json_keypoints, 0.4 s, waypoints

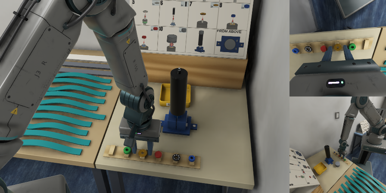R 302 -336 31, 0 -1 -100, 41 91 0, 37. Base. Camera -243 -248 762, 72 -14 -68, -24 -97 -5
{"arm": {"points": [301.6, -335.3, 151.0, 290.4, -362.1, 31.1, 313.6, -310.1, 30.9]}, "base": [0.0, 0.0, 0.000]}

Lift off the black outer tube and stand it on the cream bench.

{"arm": {"points": [311.2, -349.8, 240.6, 299.8, -377.1, 120.8, 322.9, -325.0, 120.3]}}
